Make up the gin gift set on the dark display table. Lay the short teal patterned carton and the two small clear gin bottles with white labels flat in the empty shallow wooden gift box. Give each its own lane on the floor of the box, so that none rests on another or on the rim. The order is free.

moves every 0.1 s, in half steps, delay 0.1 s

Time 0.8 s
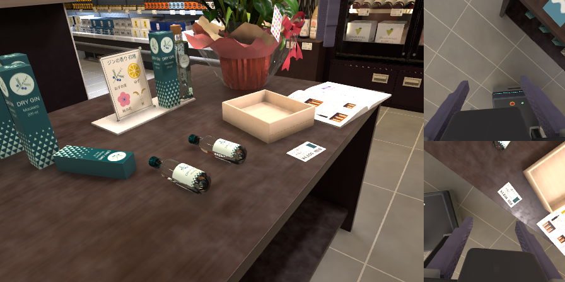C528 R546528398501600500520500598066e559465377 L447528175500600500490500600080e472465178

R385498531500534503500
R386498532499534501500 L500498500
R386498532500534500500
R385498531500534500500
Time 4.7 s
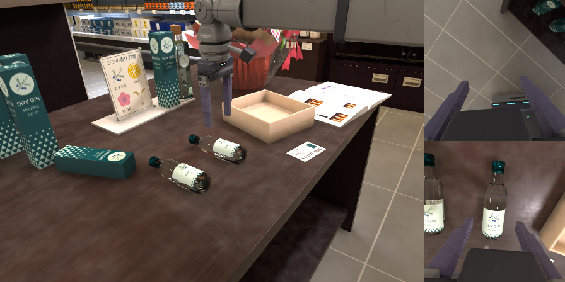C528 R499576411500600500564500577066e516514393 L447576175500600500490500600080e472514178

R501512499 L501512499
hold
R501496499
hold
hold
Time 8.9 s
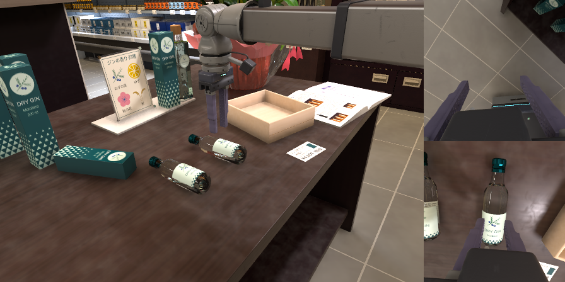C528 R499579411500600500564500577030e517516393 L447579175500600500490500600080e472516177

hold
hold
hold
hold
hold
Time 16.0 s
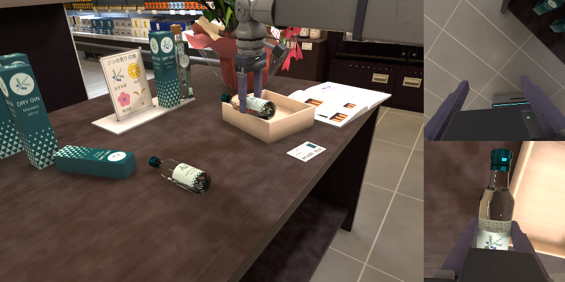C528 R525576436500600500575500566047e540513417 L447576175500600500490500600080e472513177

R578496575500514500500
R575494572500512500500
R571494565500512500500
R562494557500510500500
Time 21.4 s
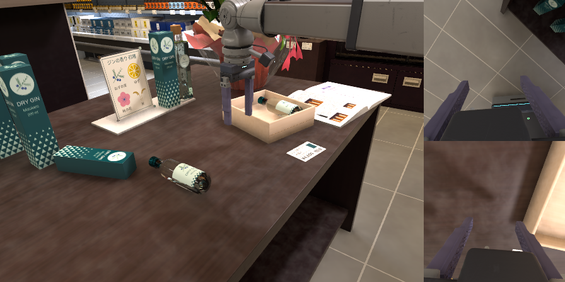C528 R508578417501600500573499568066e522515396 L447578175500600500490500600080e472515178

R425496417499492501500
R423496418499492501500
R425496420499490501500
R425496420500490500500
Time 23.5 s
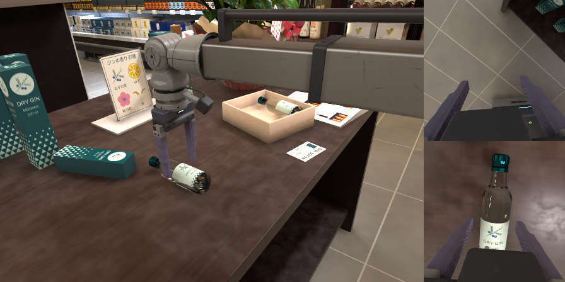C528 R477591384500600499564500577066e497529369 L447591175500600500490500600080e472529177

L500526500
hold
hold
hold
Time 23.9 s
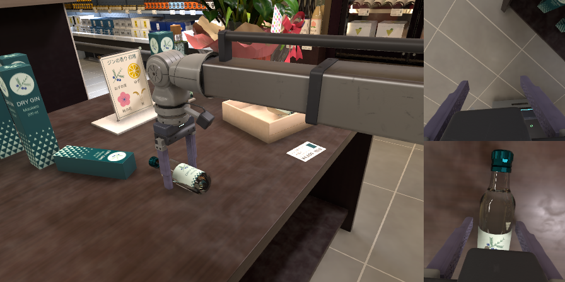C528 R477596384500600499564500577066e497533369 L447596175500600500490500600080e472533177

hold
R501498499500500500464
hold
hold
hold
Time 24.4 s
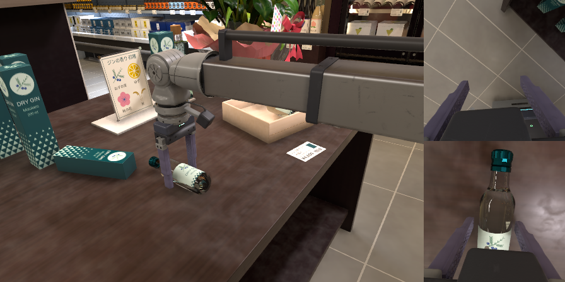C528 R477596384500600499564500577054e497533369 L447596175500600500490500600080e472533178

hold
hold
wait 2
R501494499 L501494499
R501482499e500486497 L501484499e500486500
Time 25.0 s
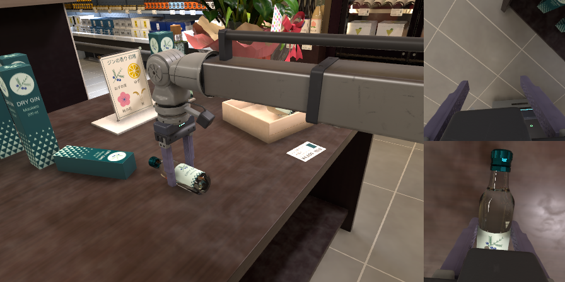C528 R477596384500600499564500577047e497533369 L447596175500600500490500600080e472533177

R501464499e501468499 L501466499e500468500
R503448500e501456499 L501448499e500456500
R503434500e501450499 L501438499e500450500
R501430499e501450499 L501434499e500450500
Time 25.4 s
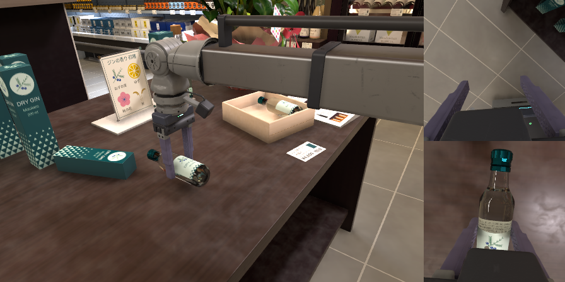C528 R477588384500600499564500577047e497525369 L447588175500600500490500600080e472525177

R501432499e500452497 L501436499e500452500
R501434499e500452497 L501436499e500452500
R501440499e500452497 L501442499e500452500
R501454499e500458497 L501456499e500458500
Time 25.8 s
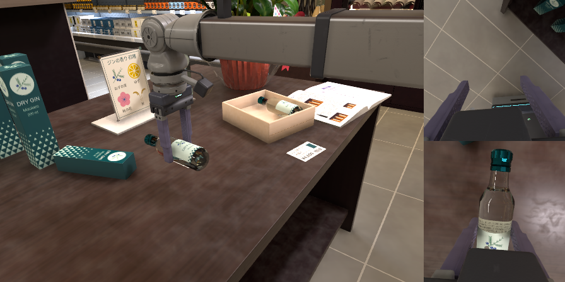C528 R477578384500600499564500577047e497515369 L447578175500600500490500600080e472515177

hold
hold
R500498500
hold
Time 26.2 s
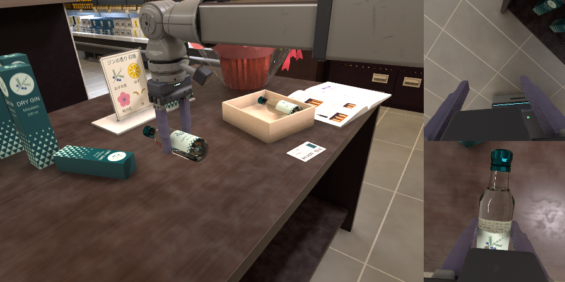C528 R477575384500600499564500577047e497512369 L447575175500600500490500600080e472512177

hold
R514494514
R530494532501504501500
R552494555501508501500 L503498500
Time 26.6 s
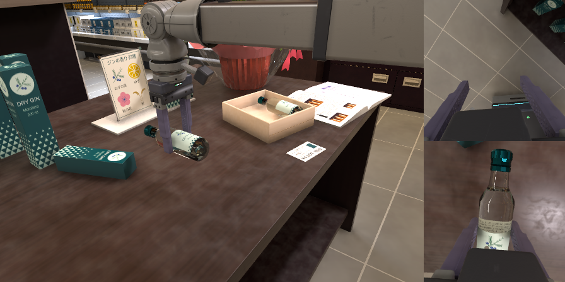C528 R479575387500600500565500576047e499512372 L447575175500600500490500600080e472512177

R567494572500510500500
R575494583500510500500
R578496586501510499500
R578494586501512499500
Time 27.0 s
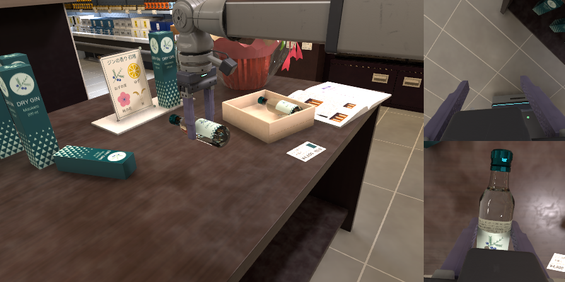C528 R493575402500600500570500572047e511512385 L447575175500600500490500600080e472512177

R578494586501512499500
R580494587500512500500
R578494586500512500500
R578494586500512500500
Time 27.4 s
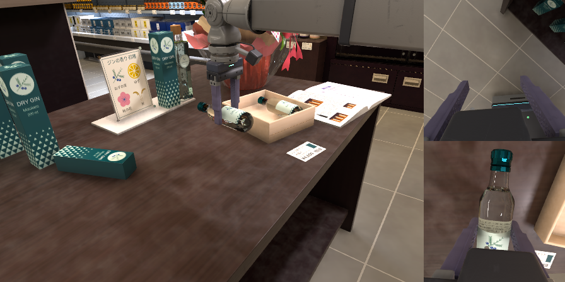C528 R508575420500600499575500566047e524512400 L447575175500600500490500600080e472512177

R577494587501512499500
R578494586501510501500
R577494585501510501500
R572494578500510500500
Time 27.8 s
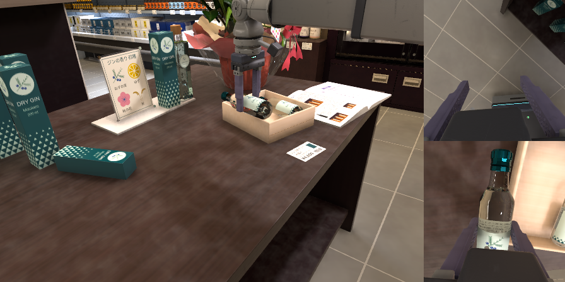C528 R524575437499600500580501560047e537512416 L447575175500600500490500600080e472512177

R561494567501510499500
R546494550
R533494535501504499500
R516494515500502500500
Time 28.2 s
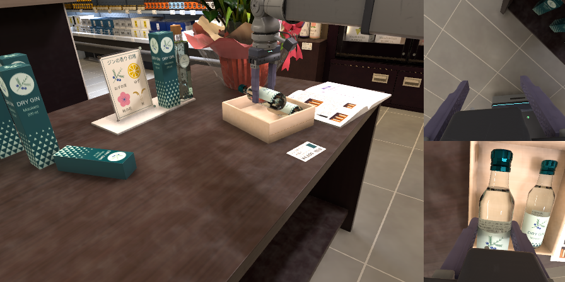C528 R533575448500600500583500556047e545512426 L447575175500600500490500600080e472512177

R506494506
hold
R501494499
hold
R501500499 L500504497
R500512497e500518500 L500516497e500518500
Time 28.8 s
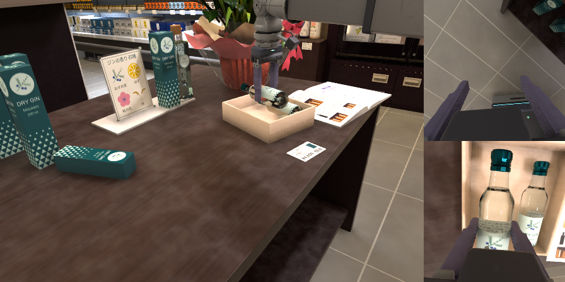C528 R534575449500600500583500555047e546512427 L447575175500600500490500600080e472512178

R500530497e500534500 L501534499e500534500
R500546497e500546500 L501550499e500546500
R501554499e500550500 L501558499e500550500
R501552499e500550500 L500556497e500550500
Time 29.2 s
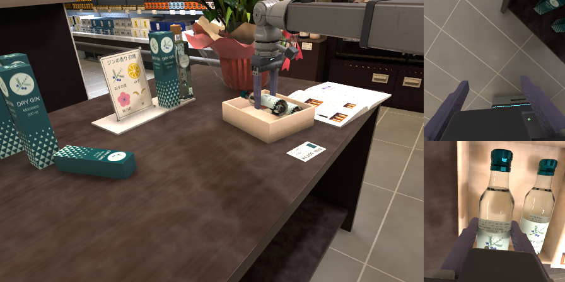C528 R534584449500600500583500556047e546521427 L447583175500600500490500600080e472521177

R501544499e500548500 L500548497e500548500
R501530499e500536500 L501534499e500536500
hold
L501500499
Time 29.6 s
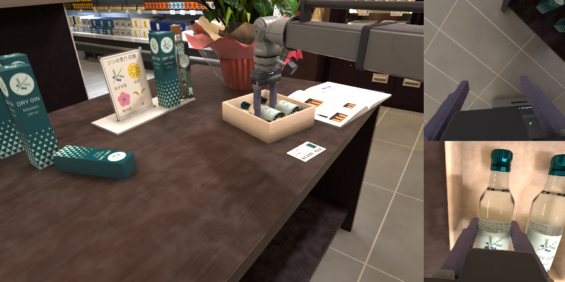C528 R534591449500600500583500556047e546528427 L447590175500600500490500600080e472528177

hold
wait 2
R503496500
R507496501
R511494505
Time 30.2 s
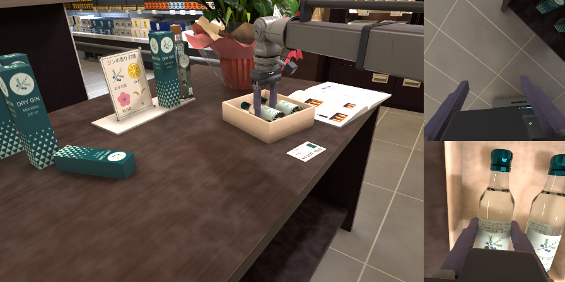C528 R534590449500600500583500555047e546527427 L447590175500600500490500600080e472527177

R513494507
R514494508
R514494508500502500500
R517494508
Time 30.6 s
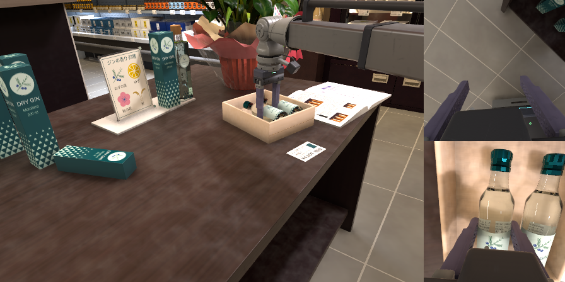C528 R537590451500600500583500555047e549527429 L447590175500600500490500600080e472527177

R517494508
R517494508
R513494507
R510494504
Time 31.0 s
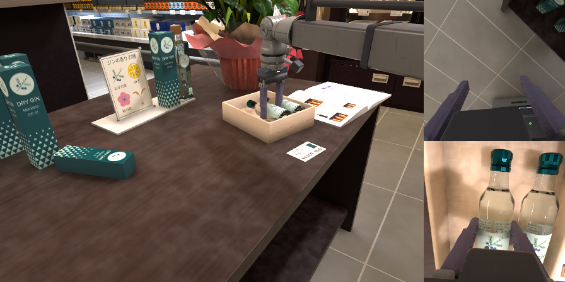C528 R540590453500600500584500555047e551527430 L447590175500600500490500600080e472527177

R507496504500500500510
R504496501500500500504
hold
hold
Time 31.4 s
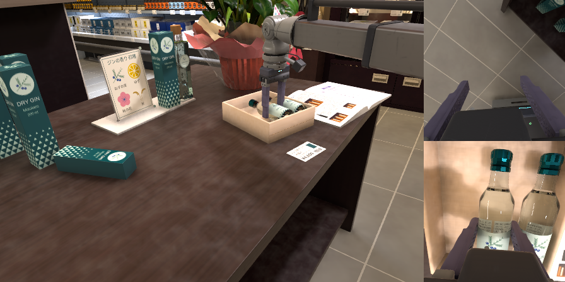C528 R541590454500600500584500555047e552527431 L447590175500600500490500600080e472527177

hold
hold
R501492499 L501494499
R501480499e500482500 L501482499e500482500
R501462499e500466500 L501464499e500466500
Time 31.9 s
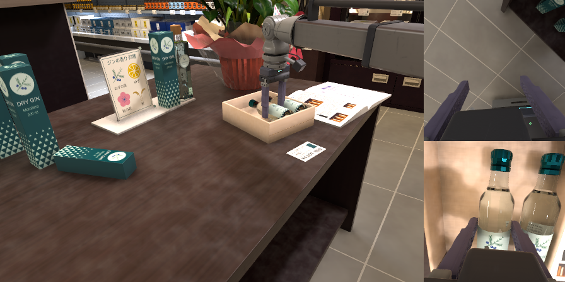C528 R541590454500600500584500555051e552526431 L447590175500600500490500600080e472526177

R501446499e499454499 L500448497e500454500
R501442499e499450499 L500444497e500450500
R500448497e499452499 L501450499e500452500
R499462499e499466499 L500464500e500466500
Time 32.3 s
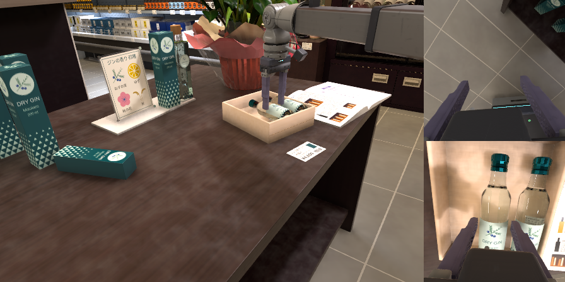C528 R541581454500600500584500555051e552517431 L447581175500600500490500600080e472517177

hold
hold
hold
hold
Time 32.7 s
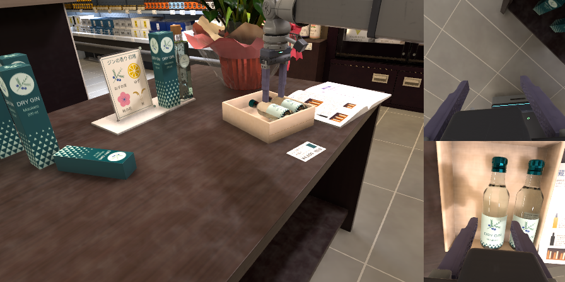C528 R541578454500600500584500555051e552515431 L447578175500600500490500600080e472515178

R501496499
R500496497500500500519
R486496492501498501500
R464496485506494503500
R434496476509490505500
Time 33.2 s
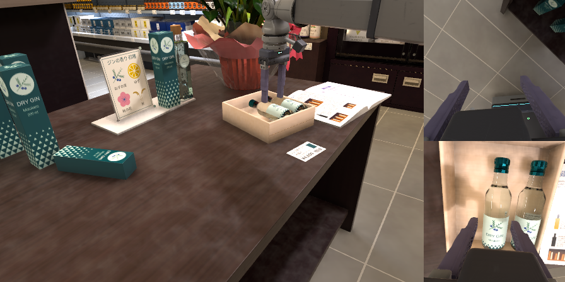C528 R538578453499600501583500556051e549515429 L447578175500600500490500600080e472515178

R410496467510486507500
R394494460512482508500
R389494457513482510500
R387492459512482511500
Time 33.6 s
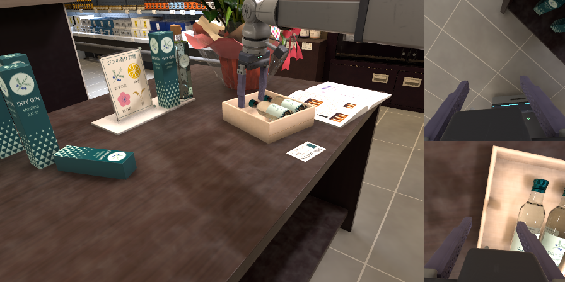C528 R518578446494599508576500565070e536515419 L447578175500600500490500600080e472515178

R387492459512482511500
R387492459510482510500
R386490457510482513500
R386490457510482513500
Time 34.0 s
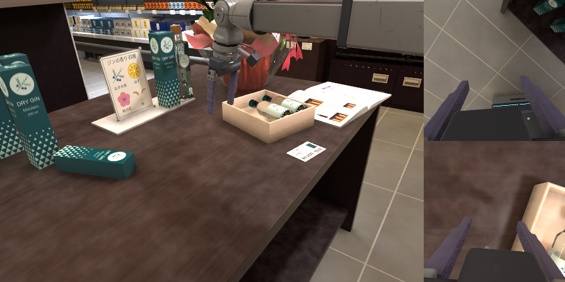C528 R496577438485598514568500574070e520515409 L447578175500600500490500600080e472515178

R384488456510482513500
R384488456510482513500 L501498499
R387486459509482514500
R389486457509482514500
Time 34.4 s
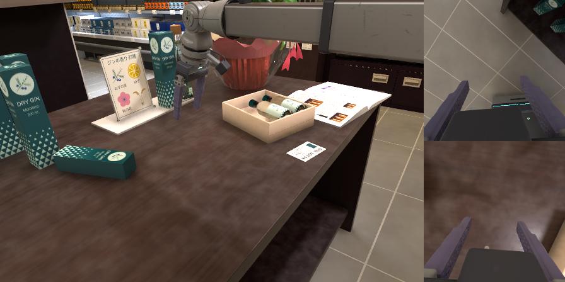C528 R473575429475595518558500581070e506515400 L447578175500600500490500600080e472515178

R387486456507482513500
R387484456507484513500
R384484456509482514500
R384482456507482515500
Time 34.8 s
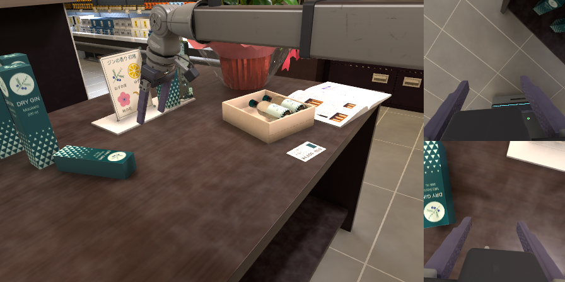C528 R450573421465592519548500588070e491515392 L447578175500600500490500600080e472515178

R387482456506482514500
R387480456506482514500
R387480456506482514500
R394480457505484515500
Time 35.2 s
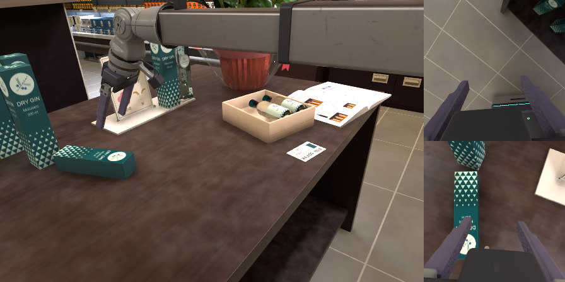C528 R427570412455587518537500593070e476515386 L447578175500600500490500600080e472515178

R407480461505486513500
R430484469504488510500
R450486480502492507500
R473490488
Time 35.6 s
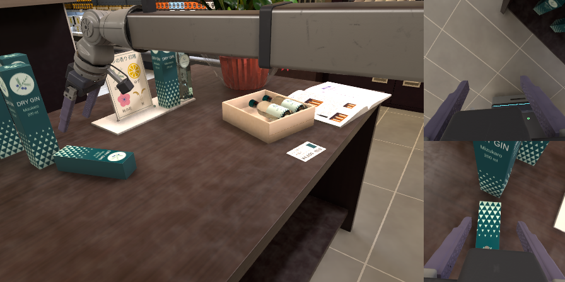C528 R412568406447584516529500596070e466515382 L447578175500600500490500600080e472515178

R490494496500498503500
R500494497
hold
hold
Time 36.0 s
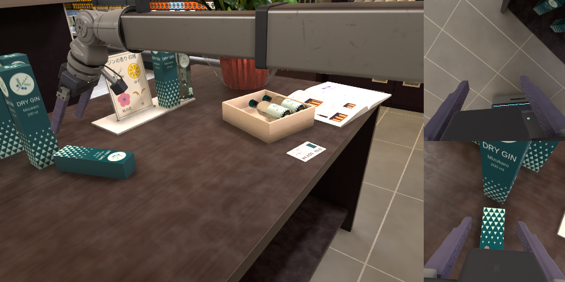C528 R410567406446583516528500596070e465515382 L447578175500600500490500600080e472515177

hold
hold
R503496500
hold
R503496500
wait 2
R501498499 L501500499
R501508499e500512500 L501510499e500512500
R501524499e500528500 L501526499e500528500
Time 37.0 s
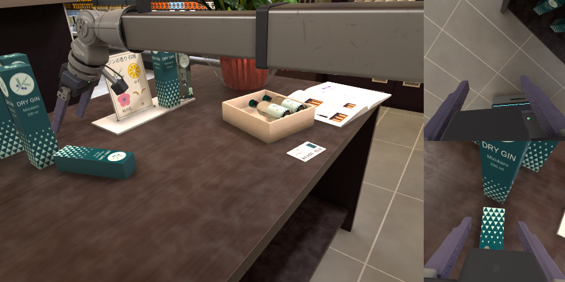C528 R411568406446583516528500596070e465516382 L447578175500600500490500600080e472516178

R500542500e496542502 L501544499e500542500
R500556500e492548503 L501556499e500548500
R501558499e492550503 L501560499e500550500
R501556499e496548502 L501560499e500548500
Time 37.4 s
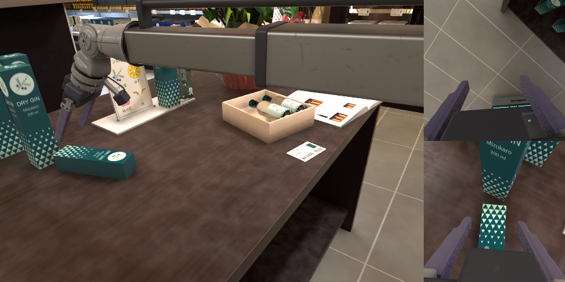C528 R410576406447584516528500596070e464525382 L447586175500600500490500600080e472525177

R501554499e499548501 L501560499e500548500
R501552499e499548501 L501558499e500548500
R503548500e503548500 L501556499e500548500
R503538500e508548497 L501546499e500548500
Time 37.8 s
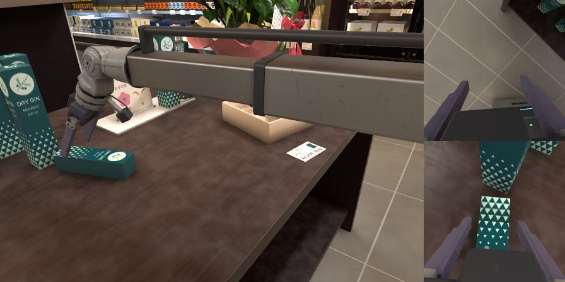C528 R410586406448584515528500596070e464535382 L447596175500600500490500600080e472535177

R503522500e507530498
R501504499e501510499
hold
hold
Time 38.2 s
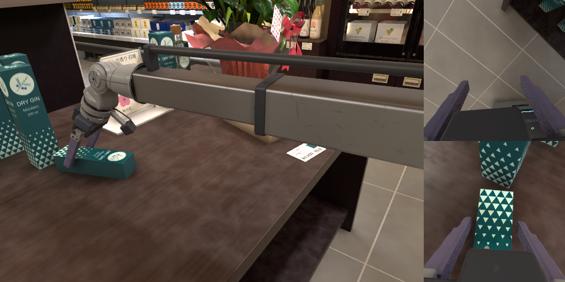C528 R411591406446583516528500596070e465538382 L447601175500600500490500600080e472538177

hold
R501496499500500500465
hold
hold
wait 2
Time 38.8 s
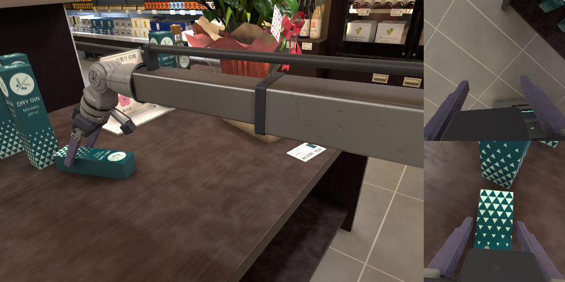C528 R411591406446583516528500596057e465538382 L447601175500600500490500600080e472538177

hold
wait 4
R501494499 L501496499
R501484499e500488500 L501484499e500488500
R501466499e500470500 L501468499e500470500
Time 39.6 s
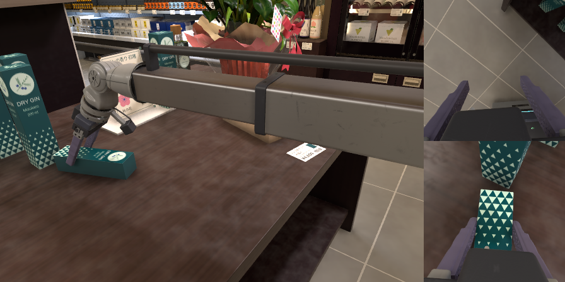C528 R410591406446583516528500596052e465538382 L447601175500600500490500600080e472538177

R501446499e503458500 L503450500e500458500
R503434500e508452497 L503438500e500452500
R504430498e510450498 L501432499e500450500
R504434498e507452498 L501434499e500452500
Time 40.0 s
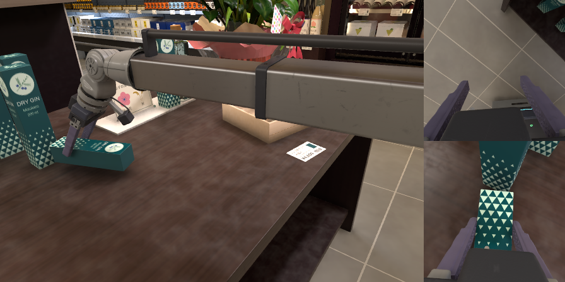C528 R410581406445582516528500596052e466528382 L447593175500600500490500600080e472528177

R501438499e501452499 L501436499e500452500
R501446499e496452502 L501442499e500452500
R501458499e492456503 L501454499e500456500
R503474497
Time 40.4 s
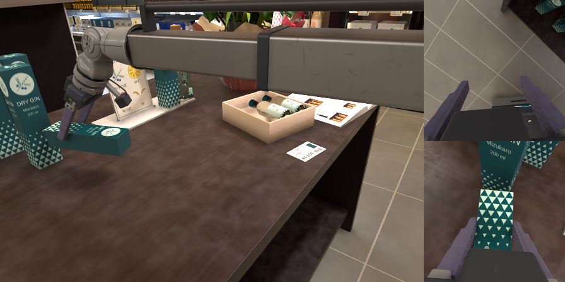C528 R410572406445582516528500596052e465519382 L447583175500600500490500600080e472519177

hold
hold
hold
R504494498
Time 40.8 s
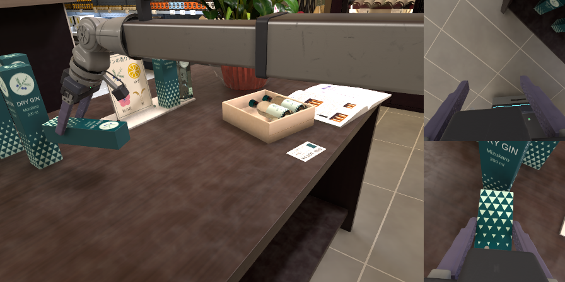C528 R410570406446583516528500596052e465518382 L447581175500600500490500600080e472518177

hold
R516494504499502499500
R531494513499506499500
R557494527500510497500
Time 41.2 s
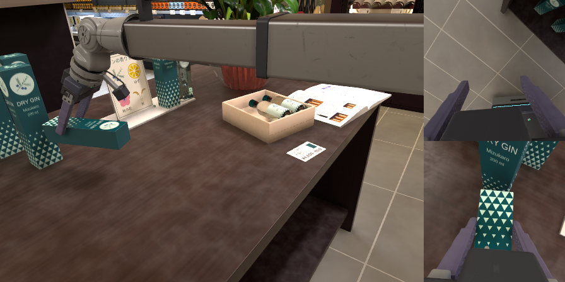C528 R412570407446583516529500596052e467518383 L447581175500600500490500600080e472518177

R582494539501514499500
R597494546501518499500
R607494550499520499500
R607494550499520499500
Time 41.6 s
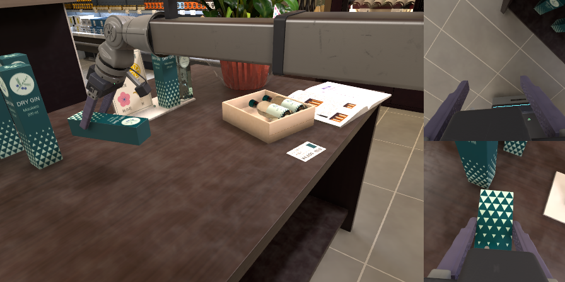C528 R427570415448583522539500592052e482518386 L447581175500600500490500600080e472518177

R607496553499520499500
R606494551500518497500
R606496551500518497500
R607494553500520497500
